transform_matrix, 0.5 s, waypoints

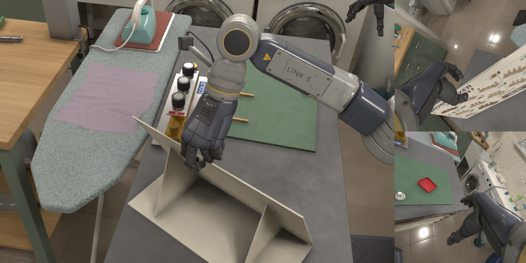R 467 -158 201, 0 0 -100, 100 0 0, 96, tips 15 -12 123, 21 106 124, 4 106 125, -13 107 122, -28 104 102. L 307 687 295, 4 -31 -95, 12 -94 31, 40, tips 15 -20 125, 23 -74 125, 7 -75 125, -10 -40 66, -21 -39 59. Base. Camera -121 1122 893, 54 -51 -67, -67 -74 3
right matrix: 0.000 1.000 -0.002 0.467 1.000 0.000 -0.001 -0.158 -0.001 -0.002 -1.000 0.201; gripper: 0.096; thumb: 0.015 -0.012 0.123; index: 0.021 0.106 0.124; middle: 0.004 0.106 0.125; ring: -0.013 0.107 0.122; little: -0.028 0.104 0.102
left matrix: 0.992 0.119 0.036 0.307 0.125 -0.942 -0.311 0.687 -0.003 0.313 -0.950 0.295; gripper: 0.040; thumb: 0.015 -0.020 0.125; index: 0.023 -0.074 0.125; middle: 0.007 -0.075 0.125; ring: -0.010 -0.040 0.066; little: -0.021 -0.039 0.059
base: 0.000 0.000 0.000

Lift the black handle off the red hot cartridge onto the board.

right matrix: 0.000 1.000 -0.001 0.467 1.000 0.000 -0.001 -0.158 -0.001 -0.001 -1.000 0.201
left matrix: 0.999 0.034 0.013 0.309 0.037 -0.957 -0.289 0.687 0.003 0.289 -0.957 0.313; gripper: 0.043; thumb: 0.015 -0.017 0.124; index: 0.023 -0.076 0.125; middle: 0.007 -0.077 0.125
